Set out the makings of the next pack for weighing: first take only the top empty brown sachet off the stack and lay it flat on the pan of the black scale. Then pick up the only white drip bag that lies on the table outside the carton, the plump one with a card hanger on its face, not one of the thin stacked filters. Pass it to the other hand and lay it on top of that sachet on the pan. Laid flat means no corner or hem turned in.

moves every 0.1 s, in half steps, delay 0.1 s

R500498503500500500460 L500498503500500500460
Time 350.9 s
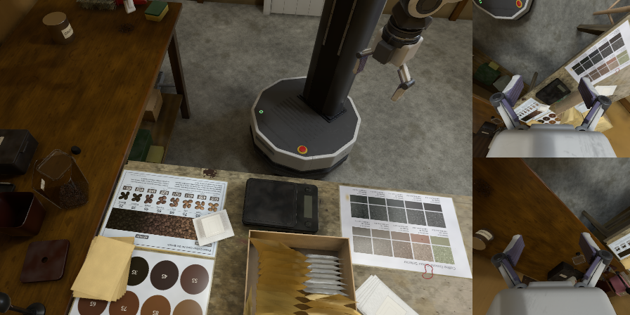C558 R422635465500600500562500421096e477545508 L584632380500600500562500421096e654543389

R505500494496504499460 L501496490494498500460
R514500481490508496460 L496494470487496500460
R521500463485516493460 L492492445477492499460
R527500447479522490465 L487486423470490498460
R531500437475526486500 L482480408464490498460
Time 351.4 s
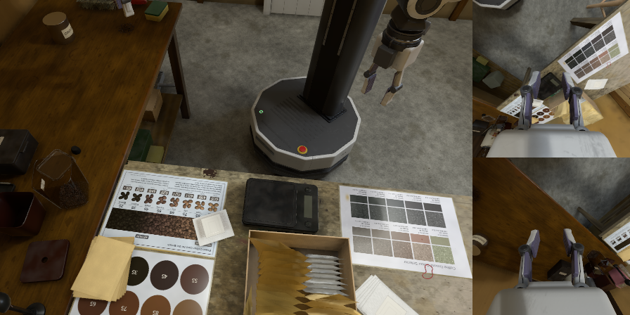C558 R425635459503600493555492417041e478545507 L583631371501599489565491425036e651540389

R533496434473528485500 L480474404460492500500
R532492435475528486500 L476468405459494502500
R531490437476528485500 L470462406461496503500
R530488438475528483500 L465458409461500503500
R527488438475528483500 L461454411458502503500
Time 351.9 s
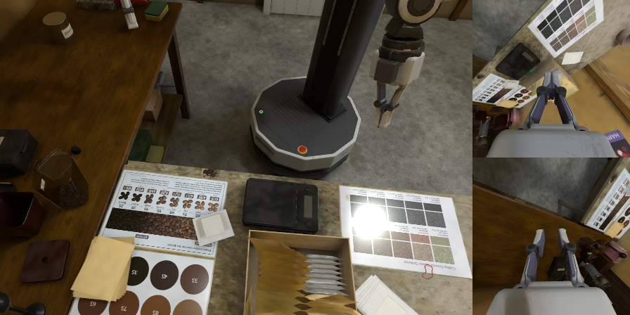C558 R433634441511595471531469410025e480546503 L577624346503591458569468435000e639532391

R524486439476528482500 L453450414459504504500
R523484440476528482500 L446448419461508506500
R521482442476528482500 L438446425461512506500
R519482445477528480500 L433444431461514506500
R517480446477528480500 L426442439464516505500
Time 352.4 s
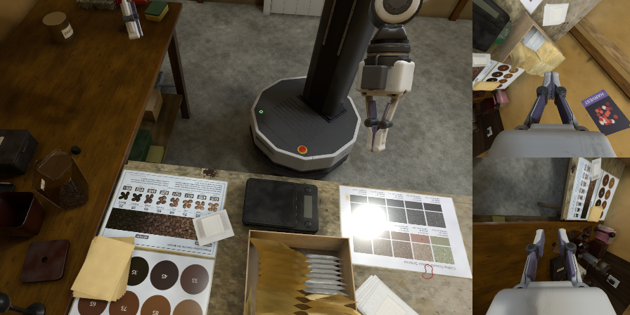C558 R439631425515585450502449414025e483547500 L563612323497572430567450445000e622527393

R516478448477528480500 L418444445465520504500
R515478449479528479500 L410446454466524505500
R513478451479528479500 L405450463469526505500
R512478452481528479500 L403454472472528505500
R510476455481528479500 L398458478475530505500
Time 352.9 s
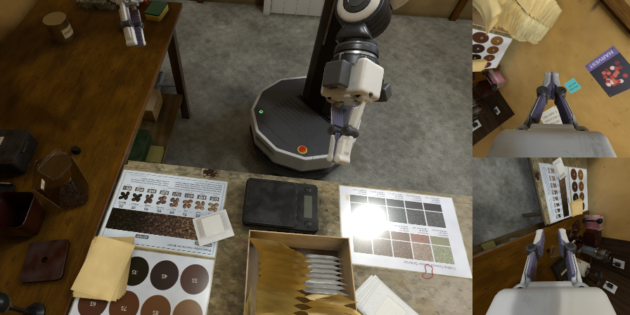C558 R443626411514572432472438427025e486549496 L541600310481550415559437450000e604526395

R508474457480528477500 L393466487476532503500
R506476460480526477500 L392472494477532502500
R504476461480526477500 L391480501482534500500
R504476464481528476500 L387488505484538497500
R505478467483526477500 L390498511487538494500
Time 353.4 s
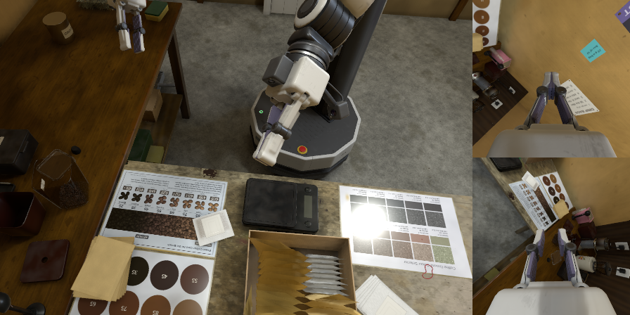C558 R445620399509558419443437448025e488550493 L512593306457534416545428448000e587530397

R503478469483526477500 L392508515488538492500
R501480469484526476500 L396518519489536488500
R499480473483526474500 L401526523490536484500
R498482475483524474500 L406534527491532479500
R500482476483524474500 L414540526493528475500
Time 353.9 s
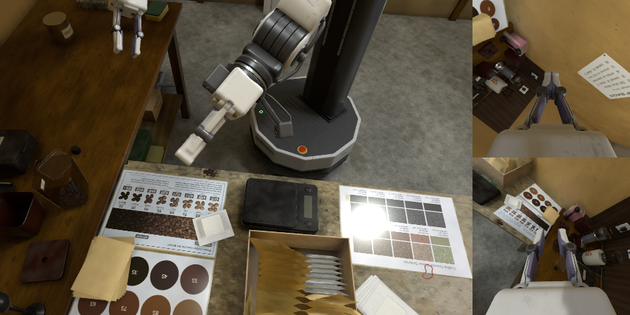C558 R445615390501545411420447473025e492551490 L485598309437534430518419444000e571541397

R498482477485524474500 L425544522491524474500
R499482480485524474500 L437546517489518472500
R497484482485524474500 L452544509488512471500
R496486483484524473500 L467538501485504471500
R496488486484524473500 L482530487481496473500
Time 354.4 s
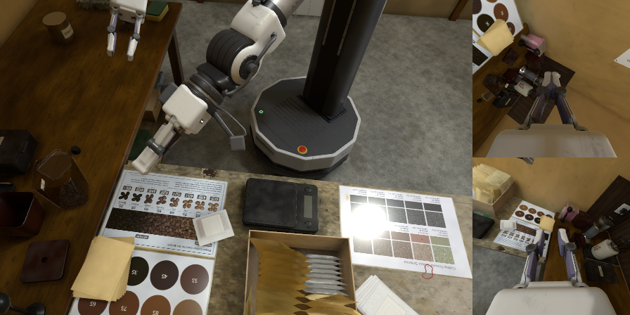C558 R444612383491534407406466497025e495553487 L468610311436545438488414450000e558557398

R496490489484524473500 L497518473476488476500
R496492489485524474500 L509508468478486483500
R496492489487522473500 L514498472481486489500
R498494493487518475500 L513494482487490494500
R498496496489516480500
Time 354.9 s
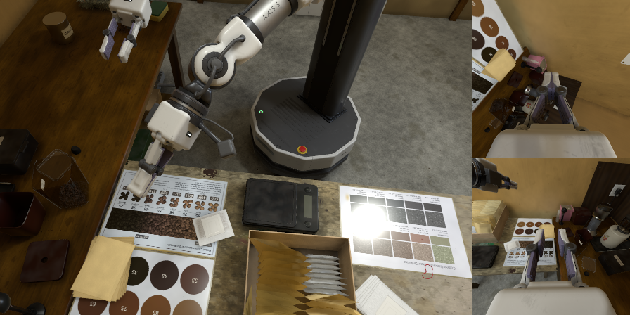C558 R442610379479526406402492520025e498555484 L467614303450544425477410463000e552572398

R499498502495510488500
R500496503498504496500
L506498508
hold
hold
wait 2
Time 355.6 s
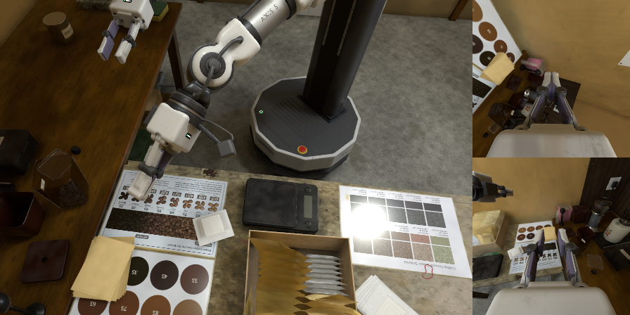C558 R442610379475525406403500526025e499555483 L467613302451543424477410464000e551575398

hold
R502498507
R503496508
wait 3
R502500504 L506500508
R502506504e493518499 L506504508e497516500
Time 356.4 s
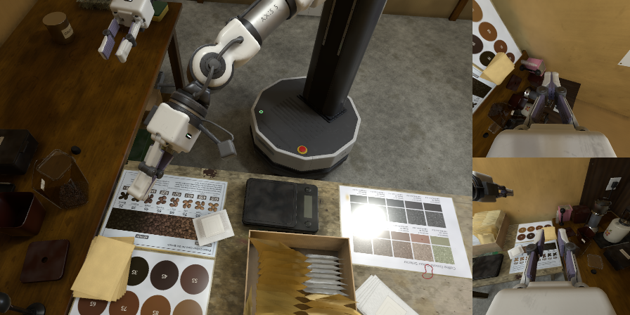C558 R442609379475525406403499526025e499555483 L467613302451543424477410464000e551575398

R502514504e493528499 L505514510e497524500
R502522504e493536499 L505522510e497534500
R500530503e493544499 L505530510e497542500
R502538504e493552499 L506538508e498550499
R502546504e493558499 L506546508e498558499
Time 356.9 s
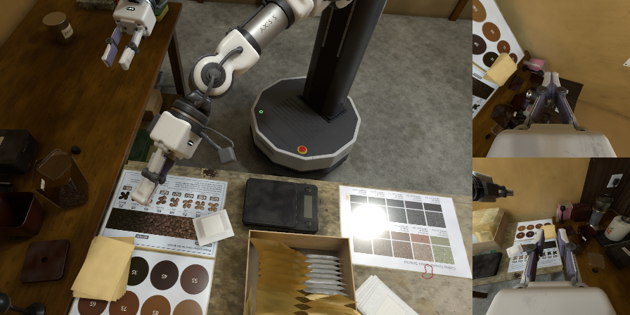C558 R442615379475525406403499526025e499560483 L467619303451543424477410464000e551579398

R502552504e491562498 L505552507e498562499
R502550504e491558498 L505548507e497558500
R502544504e491554498 L506544508e497554500
R502538504e493552499 L506538508e497550500
R502536504e493552499 L506536508e497550500
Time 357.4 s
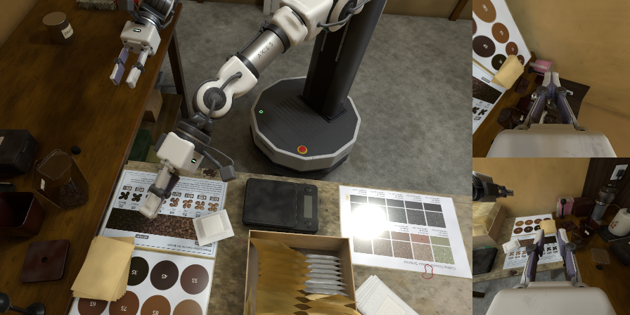C558 R442628379475525406403500525025e499572483 L467632302451543424477410464000e551592397

R502536504e493550499 L506534508e497548500
R502540504e493552499 L505538510e497550500
R502540504e493552499 L505538510e497550500
R500538503e494552500 L505538507e497552500
R500534503e494550500 L505536507e498550499
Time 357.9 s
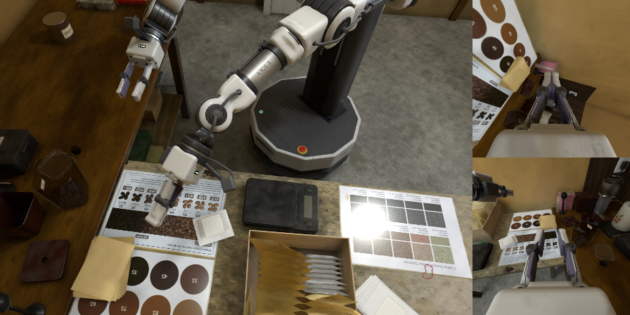C558 R442639379475525406403500525025e499583483 L467643303451543424477410464000e551602397

R502536504e494550500 L506538508e498550499
R502540504e494554500 L506540508e497552500
R502544504e493556499 L506544508e497556500
R502546504e493556499 L505546507e497556500
R502542504e493554499 L505542507e497554500
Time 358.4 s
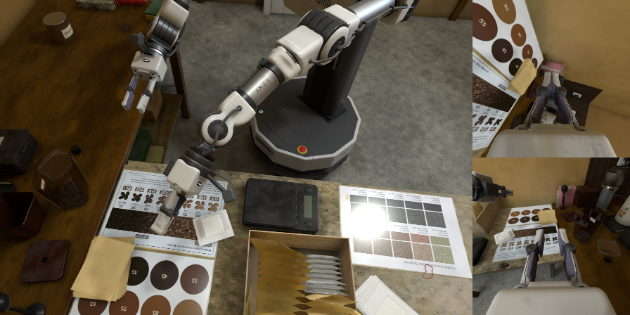C558 R442650379475525406403499525025e499594483 L468654303451543424477410464000e551613397

R500540503e493552499 L505538507e497552500
R502538504e493552499 L506538508e497550500
R502540504e494552500 L503540508e497552500
R500540503e494552498 L505540507e497552500
R500538503e494550498 L505538507e497548500
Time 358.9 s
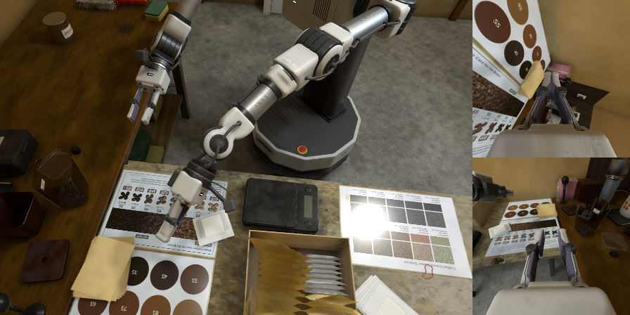C558 R442661379475525406403499525025e499605483 L467665303451543424477410464000e551625397

R502532504e496546499 L505532507e500544500
R502534504e496548499 L505534507e499548502
R502538504e496552499 L505536507e497550500
R500542503e494554498 L505542507e497552500
R500540503e494552498 L505542507e497550500
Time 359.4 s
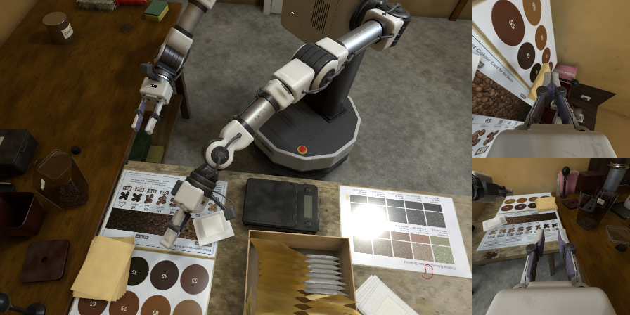C558 R442671379475525406403499526025e499615483 L467675303451543424477410464000e551635397

R502540504e494552498 L505540507e497548500
R502536504e496548499 L505534507e497548500
R502528501e497544500 L505526507e499544502
R502518501e497536500 L505518507e499534502
R502508504e497524500 L505510507e499524502
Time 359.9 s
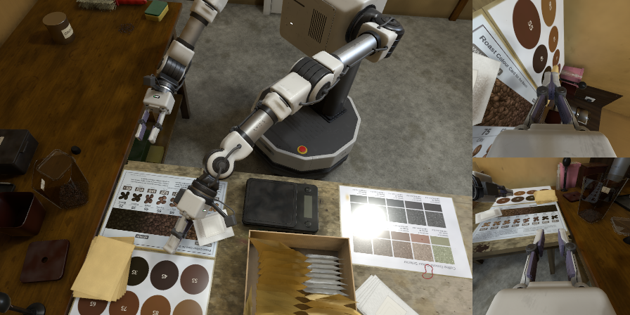C558 R442681379475525406403499526025e499626483 L468685303451543424477410464000e551645397

R502502504
hold
hold
hold
hold
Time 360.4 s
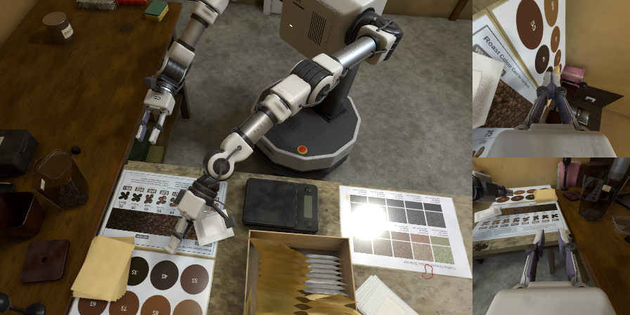C558 R442682379475525406403499526025e499628483 L468686303451543424477410464000e551647398

L506512502
L510526498497500500500
L510534495
L508530497
L506524502
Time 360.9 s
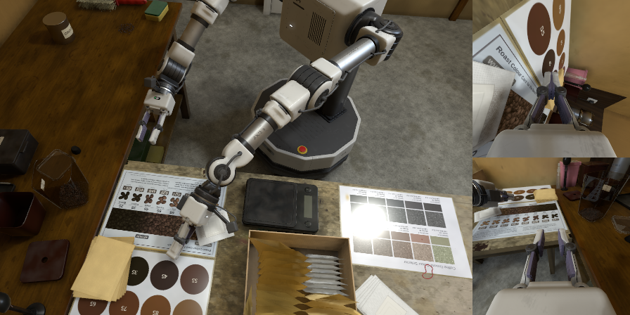C558 R442682379475525406403500526025e499628483 L468691301451542424477409465000e551651397

L506516505
L505508507
hold
hold
L509504513501498498500
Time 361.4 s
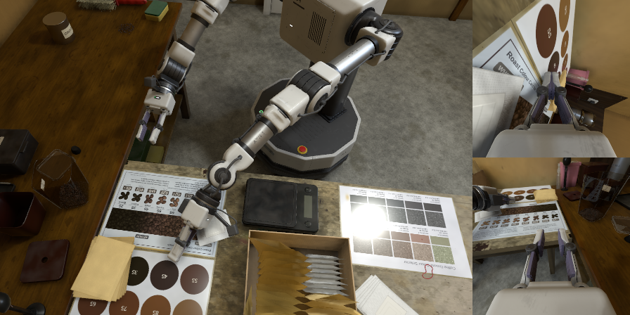C558 R442682379475525406403499526025e499628483 L469694301451541423478409465000e551654396

L514504520
L517502526
L519502527
L519504530
L521502531
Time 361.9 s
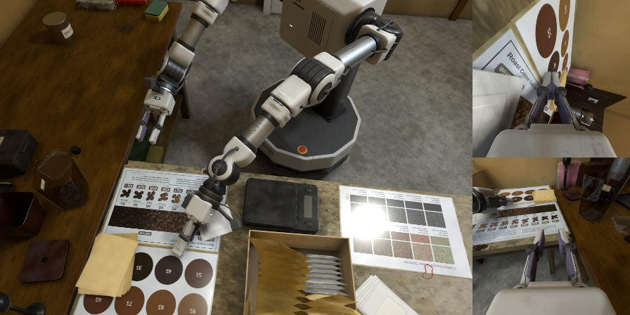C558 R442682379475525406403500525025e499628483 L471694304451541423478409465000e552646397

L522502535
L525502538
L524502539501502498500
L522502535
L516502524
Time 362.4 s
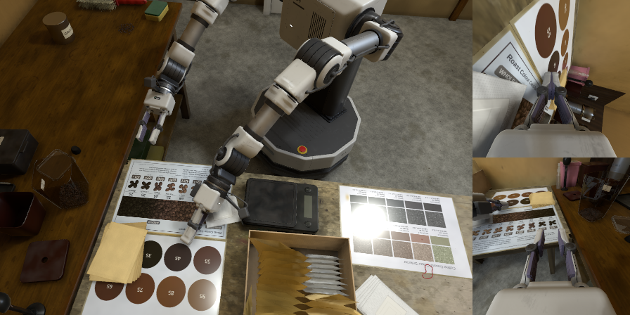C558 R442682379475525406403500525025e499628483 L476694312451541423477409465000e554633400

hold
hold
hold
R503506487498498499511 L497482503
R508514470498496499500 L488466505500500500500
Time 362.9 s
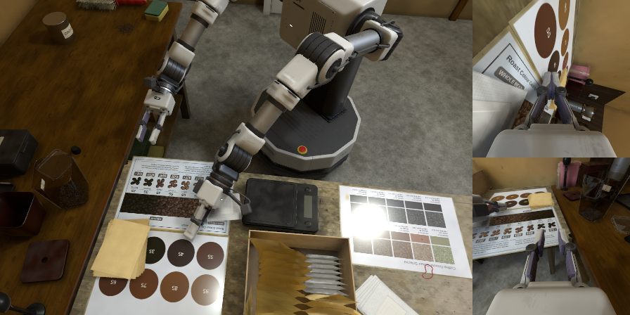C558 R442682379475525406403500525025e499628483 L477694314451542424477409465000e554630401

R511522457498496499500 L464464511497504503500
R512524455500496500500 L440478517495506503500
R510528461500494500500 L425490520493508505500
R508530470 L419496520493510505500
R506526484497498500500 L422496520493510505500
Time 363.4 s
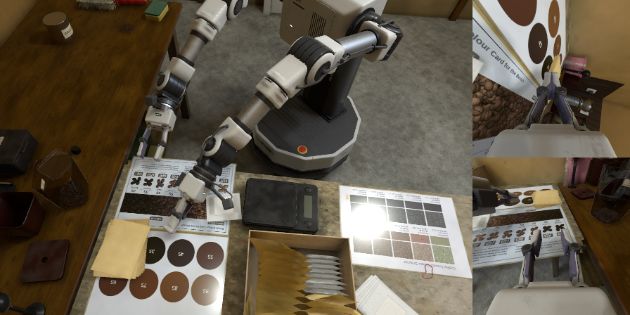C558 R444689368480525405402500521036e497641479 L463688316447538425478408469000e550635404

R507520495 L428498519493510505500
R503518503 L447510515
R502518504 L469522508495504503500
R502510504 L488526505497502503500
L499522504
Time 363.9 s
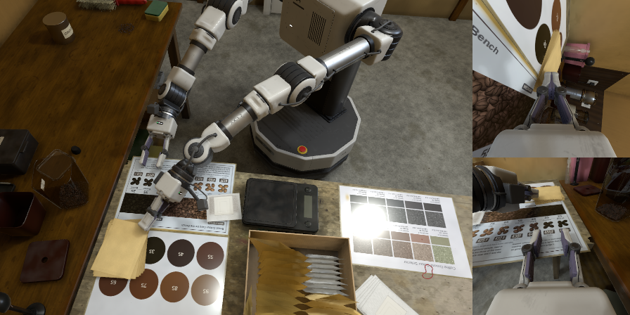C558 R445693366480523405402500521036e495648478 L448691319442534426478406473000e543656406

L505512504
hold
hold
hold
hold
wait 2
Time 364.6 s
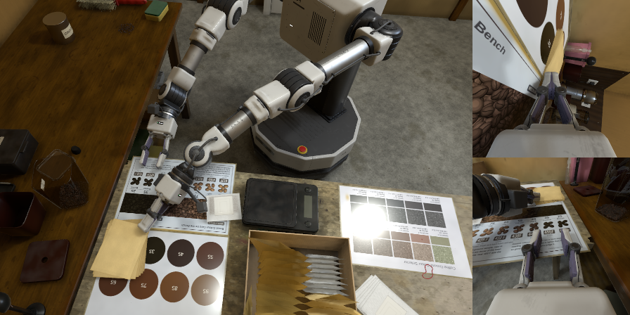C558 R445694366480523405402500521036e495649478 L448693319441533426479406474000e543662405

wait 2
L506500505
L506496505
L506494508
L508496512
L513498516
L513498519
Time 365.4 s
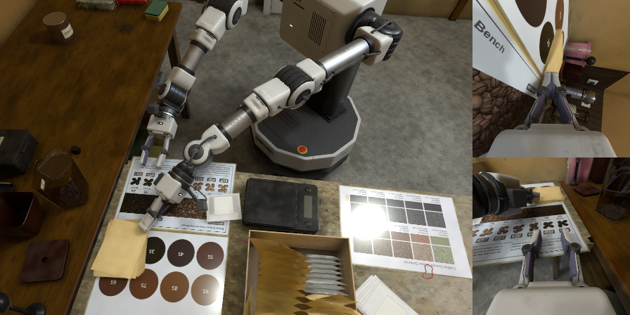C558 R445694366480523405402500521036e495649478 L448692319441534426479406474000e543658406

L514498520
L516500522
L516502522
L514500520
L511492515
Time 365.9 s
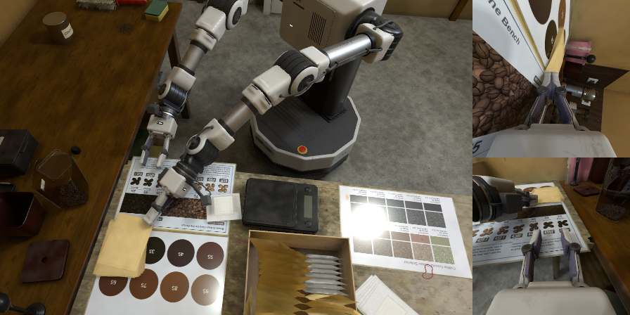C558 R445694366480523405402500521036e495649478 L451693323441534426479406474000e543647407

L508486509
L500486497
L493488483
L484494478
L480498483
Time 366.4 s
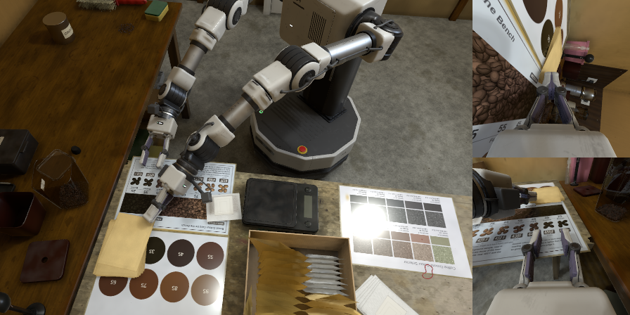C558 R445694366480523405402500521036e495649478 L451690323441534426479406473000e543646408

L485504493
L494502500
hold
hold
hold
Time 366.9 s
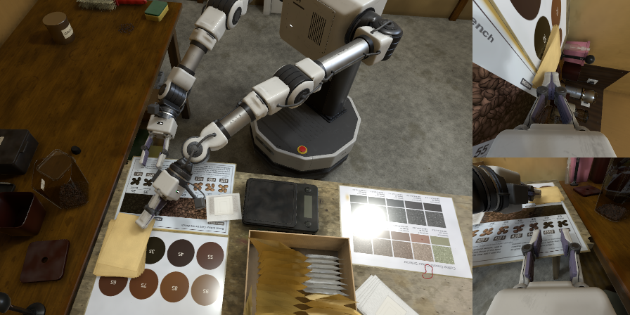C558 R445694366480523405402500521036e495649478 L447690320441534427479406473000e542659406

hold
hold
L505504504
L505512504
L506510508
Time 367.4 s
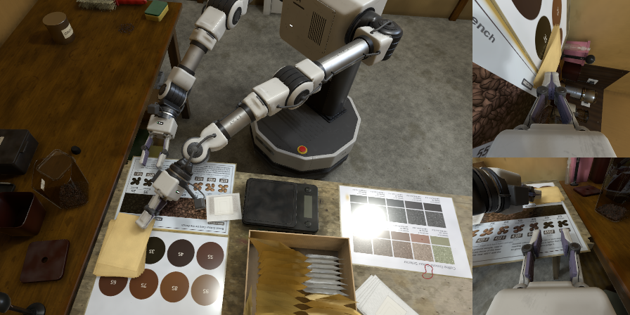C558 R445694366480523405402500521036e495649478 L447691320441534426479406473000e542660406

L509502513
L513498519
L514500520501500498500
L514500523
L516502524503500497500
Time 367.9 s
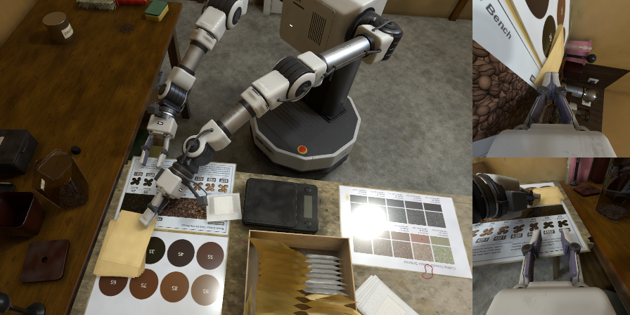C558 R445694366480523405402500521036e495649478 L448692323441534427479406473000e542653407

L516502524
L514502520
L513504519
L511504518501500498500
L511504518
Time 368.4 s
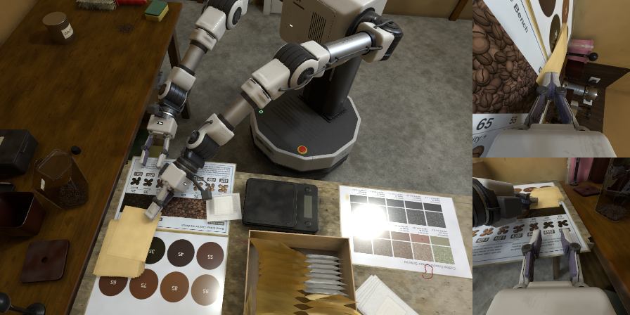C558 R445694366480523405402500521036e495649478 L451693327442536427478407472000e542644409

L513502516501500498500
L516502519
L520502523503500497500
L523500528
L526502531504500498500
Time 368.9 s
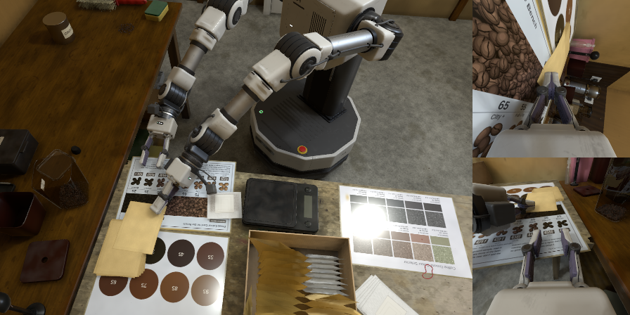C558 R445694366480523405402500521036e495649478 L454694332442537427476407471000e543638411

L525502529
L520502525501500498500
L513502516
hold
hold
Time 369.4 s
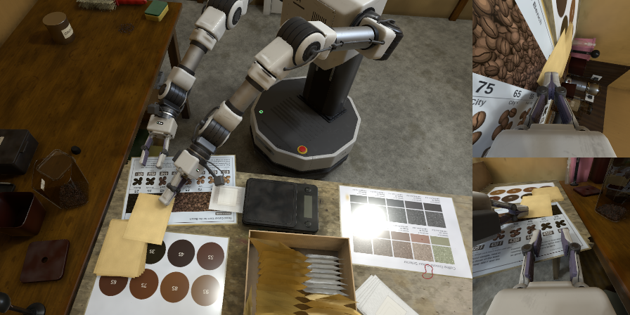C558 R445694366480523405402500521036e495649478 L459694337442538428476407470000e544630415

hold
R503508503503500500500 L502500501
R503510503
R502512504
L503500503
L511500512501500498500
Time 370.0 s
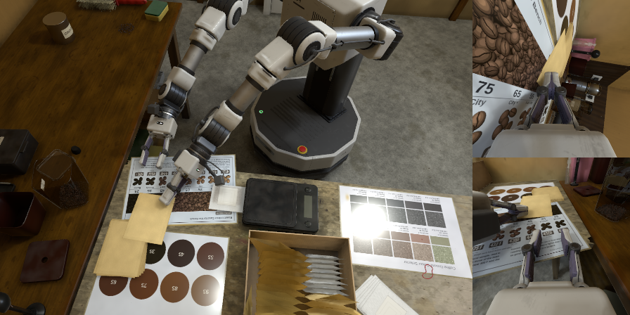C558 R445694366480523405402500521036e495649478 L459694337442538428476408470000e544629415

R502512504503500500500 L520500523
L526500528501500498500
L530500529503500497500
L530500529
L529500530503500497500
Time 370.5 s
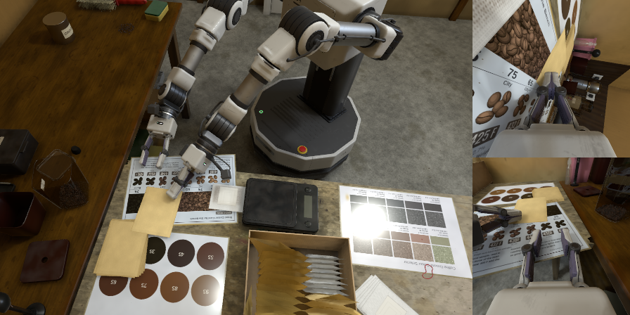C558 R445694366480523405402500520036e495649478 L464693343443540428475408469000e546623417

L528500529
L529500530503500497500
L528500529
L529500530504498498500
L528500529504498498500
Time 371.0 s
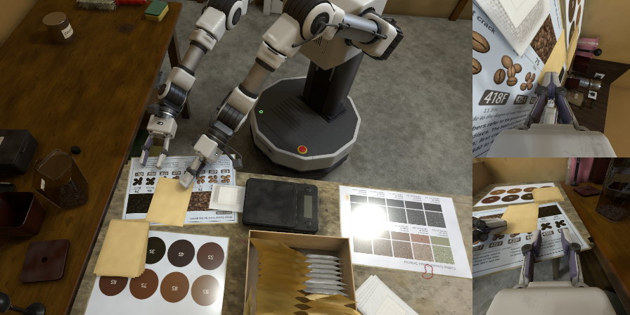C558 R445694366480523405402500520036e495649478 L471693350443542429473409468000e547615422

L528500529503500497500
L526500528503500497500
L522500524
L514500515501500498500
hold
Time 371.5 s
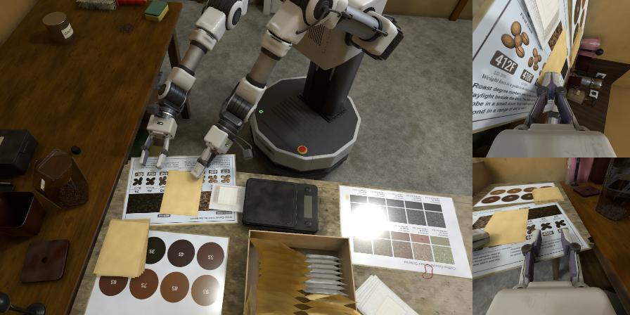C558 R445694366480523405402500520036e495649478 L478693358444544430472410465000e549610428

hold
hold
R503510503 L497482497
R503508503 L491466492500498500500
R497506497501504498500 L479468479499492502500
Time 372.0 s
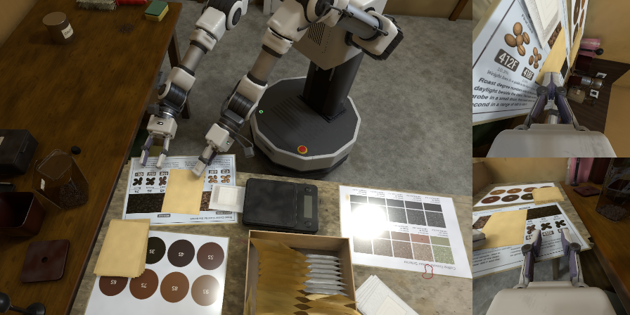C558 R445694366480523405402500520036e495649478 L478691358444545430472411465000e549609428

R491506492501508498500 L468488467499490502500
R486506488503508500500 L462498462499488502500
R486506488503508500500 L460500460497488500500
R487508491501510498500 L460498463496488502500
R488508490501510498500 L462500462496488502500
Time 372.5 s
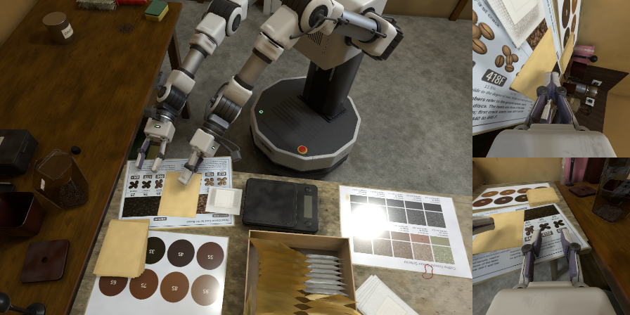C558 R442694363475524406403500526036e495655478 L469689349451544425476410464000e547614425

R491510489501508498500 L465500464499488502500
R488508492501508498500e497578503 L471502470499490502500
R492506501500508500500e499558502 L482500484
R496506505 L494500495
hold
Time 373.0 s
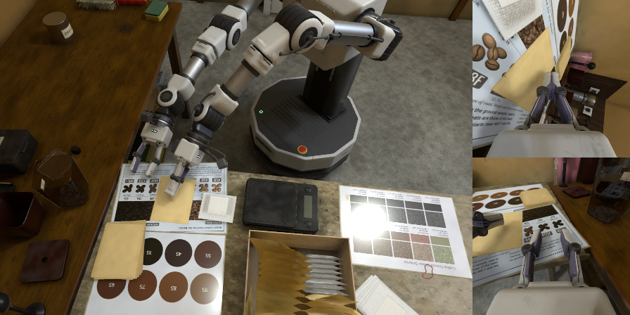C558 R439694360469524408405499532036e495668477 L462689341456542420479409463000e543625421

hold
hold
R502506507501500498500
L502500501500498500500
R503510508 L505508494501494498500
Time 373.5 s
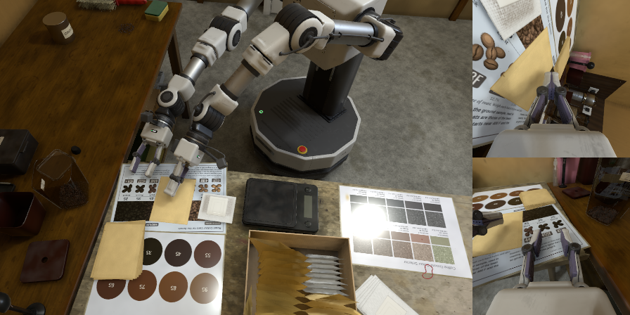C558 R439694360469523408405500532036e495669477 L462689341456542420480409463000e542625421

R503512508 L508512488501492498500
L508524491501492498500
L505522497
L509514513500504500500
L519504530503512500500
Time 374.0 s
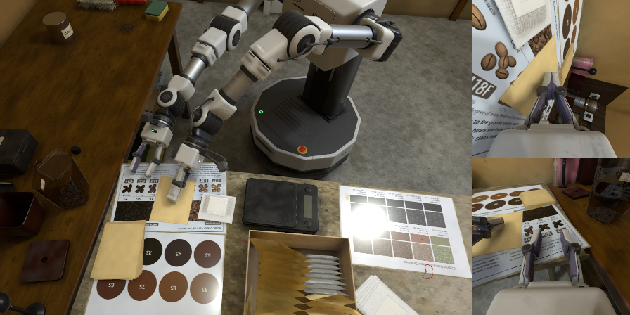C558 R439694360469523408405500532036e495669477 L463693339461543419481410462000e542629420

L524500539503516500500
L526500541501516498500
L526500541503516497500
L527500542503518497500
L527500542503518497500
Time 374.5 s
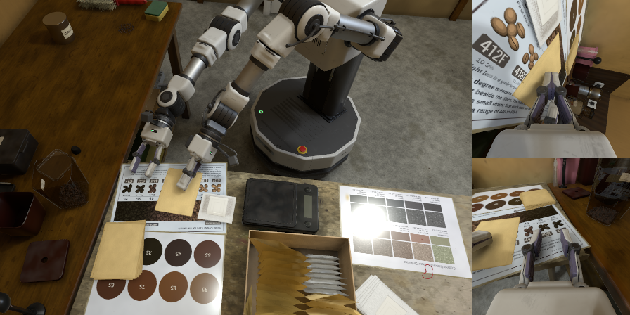C558 R439694360469522408405500532036e495669477 L469693349450545426475410463000e545619424

L526500541503516500500
L524500539503516500500
L521500534501514498500
L511500520501508498500
L503500508
